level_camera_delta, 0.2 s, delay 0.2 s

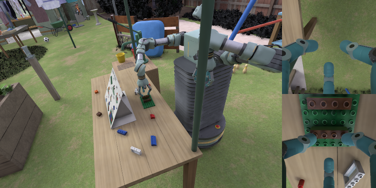R -91 751 1002, 0 100 0, -96 0 29, 46, tips 0 -30 147, 26 15 147, -27 16 146. L 277 503 704, 0 100 0, 65 0 76, 40, tips 0 28 147, 24 -14 147, -24 -14 147. Base. Camera 802, -10 60 79, 99 16 0

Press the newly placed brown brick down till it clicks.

R500508499500500500495t500502500i498499500m501499500 L500500500500500500501i501500501m500500500 B500500500
